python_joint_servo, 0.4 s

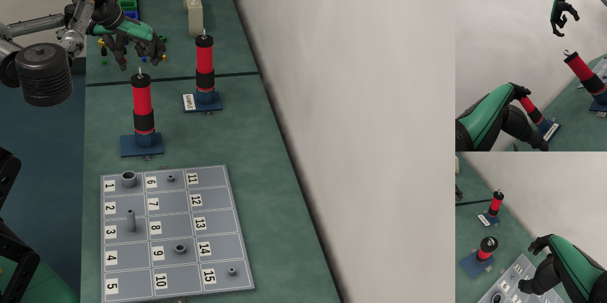R joints 106 92 -101 139 58 -77 67, 387 -311 313, -1 0 -100, 96 -29 -1, 62, tips 15 8 125, 24 86 126, 6 85 125, -10 41 66, -21 39 59. L joints 30 6 -16 63 95 -57 -86, 571 -13 156, 26 -66 -70, -26 65 -71, 96, tips 15 12 123, 21 -106 124, 4 -106 125, -12 -107 122, -28 -104 102. Torso joints 342. Base. Camera -525 -1660 1184, 54 61 -58, 75 -67 0
right.servo_j([1.850, 1.614, -1.763, 2.433, 1.016, -1.339, 1.173])
right.gripper.move(0.062)
right.move_thumb(0.015, 0.008, 0.125)
right.move_index(0.024, 0.086, 0.126)
right.move_middle(0.006, 0.085, 0.125)
right.move_ring(-0.010, 0.041, 0.066)
right.move_little(-0.021, 0.039, 0.059)
left.servo_j([0.527, 0.113, -0.278, 1.105, 1.651, -0.998, -1.505])
left.gripper.move(0.096)
left.move_thumb(0.015, 0.012, 0.123)
left.move_index(0.021, -0.106, 0.124)
left.move_middle(0.004, -0.106, 0.125)
left.move_ring(-0.012, -0.107, 0.122)
left.move_little(-0.028, -0.104, 0.102)
torso.move(0.342)
base.move(0.000, 0.000, 0.000)

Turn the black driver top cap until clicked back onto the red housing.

finish()
